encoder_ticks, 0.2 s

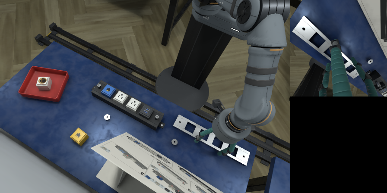R joints 14 -50 59 79 -13 49 -67, 573 221 24, -1 -1 -100, 100 -1 -1, 96. Torso joints 777. Camera 916 53 751, -46 -18 -87, -49 87 8
2210,1479,2724,2947,1902,2605,1289,96,777

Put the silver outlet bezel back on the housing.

2211,1482,2740,2942,1914,2591,1283,70,777
